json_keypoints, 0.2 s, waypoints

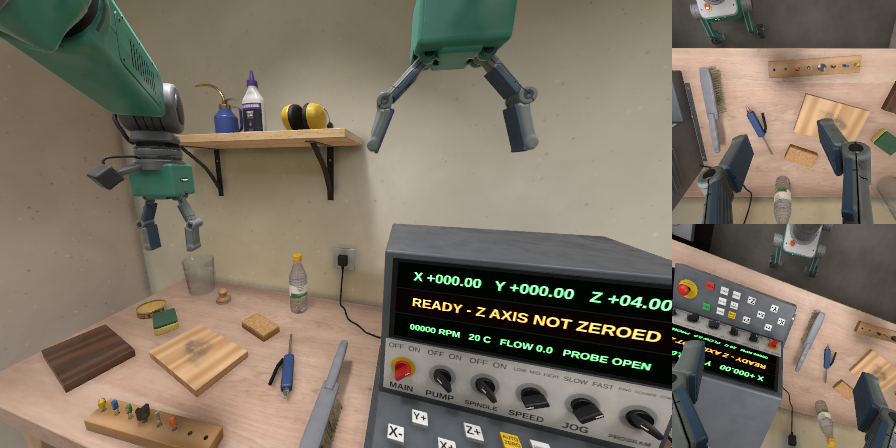R 397 -52 1494, 0 0 -100, 0 100 0, 116. L 489 355 1350, -1 0 -100, -9 100 0, 60. Base. Camera 135 15 1480, 96 15 -23, 15 -99 0
{"right": {"points": [397.6, -52.1, 1613.7, 397.4, -120.2, 1493.7, 397.4, 15.8, 1493.6]}, "left": {"points": [490.1, 355.0, 1470.5, 485.7, 395.1, 1350.5, 493.0, 315.0, 1350.4]}, "base": [0.0, 0.0, 0.000]}

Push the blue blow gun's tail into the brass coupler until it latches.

{"right": {"points": [397.9, -52.2, 1613.6, 397.8, -120.2, 1493.6, 397.9, 15.8, 1493.7]}, "left": {"points": [512.0, 329.8, 1425.8, 506.8, 363.7, 1305.8, 515.4, 295.7, 1305.8]}, "base": [-0.1, 0.1, 0.000]}
